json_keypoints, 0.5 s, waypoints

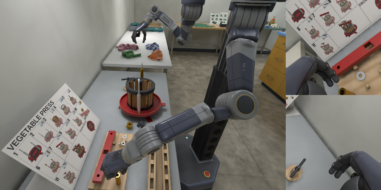R 341 -460 363, 0 0 -100, 99 12 0, 46, tips 15 16 124, 24 77 125, 7 77 125, -10 40 66, -22 39 60. L 575 381 99, 0 -1 -100, -97 26 0, 29, tips 15 -25 124, 23 -69 125, 7 -69 125, -10 -40 66, -22 -39 60. Base. Camera 548 718 666, -17 -82 -55, -98 19 1
{"right": {"points": [340.5, -460.2, 482.9, 307.8, -463.9, 362.9, 373.3, -456.0, 362.9], "thumb": [15.2, 16.3, 124.0], "index": [23.5, 77.3, 125.3], "middle": [6.6, 77.2, 125.0], "ring": [-9.9, 40.4, 66.0], "little": [-21.6, 38.7, 59.7]}, "left": {"points": [575.2, 381.9, 219.5, 551.6, 387.5, 99.4, 598.7, 374.8, 99.5], "thumb": [15.2, -24.8, 124.2], "index": [23.4, -68.5, 125.2], "middle": [6.6, -68.6, 124.8], "ring": [-10.1, -39.9, 65.9], "little": [-21.6, -38.6, 59.8]}, "base": [0.0, 0.0, 0.000]}

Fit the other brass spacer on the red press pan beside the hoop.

{"right": {"points": [340.6, -460.3, 482.7, 307.9, -464.0, 362.7, 373.3, -456.1, 362.7], "thumb": [15.3, 15.6, 124.0], "index": [23.5, 77.4, 125.3], "middle": [6.5, 77.2, 125.0], "ring": [-10.0, 40.4, 65.6], "little": [-21.4, 38.6, 59.7]}, "left": {"points": [574.8, 381.3, 198.8, 551.0, 386.8, 78.8, 598.4, 374.5, 78.8], "thumb": [15.4, -24.9, 124.2], "index": [23.4, -68.6, 125.2], "middle": [6.5, -68.7, 124.8], "ring": [-10.1, -39.9, 65.7], "little": [-21.3, -38.6, 59.7]}}
